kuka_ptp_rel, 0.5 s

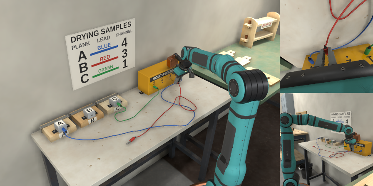R joints 14 -2 109 10 57 -32, 677 -123 59, 31 7 -95, -23 97 0, 12. Camera -491 761 919, 74 -39 -55, -47 -88 1

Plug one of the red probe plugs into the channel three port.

PTP_REL {A1 -0.93, A2 1.15, A3 -1.28, A4 -0.48, A5 -0.06, A6 1.67}
GRIP(0.0)
